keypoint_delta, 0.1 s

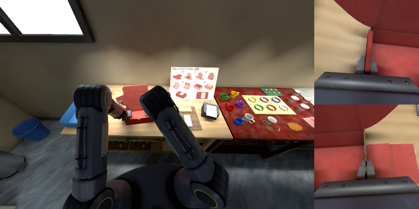R -44 713 526, -6 86 51, 99 -3 16, 3. L -253 720 505, -8 87 48, 99 0 16, 10. Base. Head -9 49. Camera 742, 0 75 66, 100 0 0

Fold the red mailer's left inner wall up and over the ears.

R498504500511502499502502498 L502521497496499503504499505 B500500500
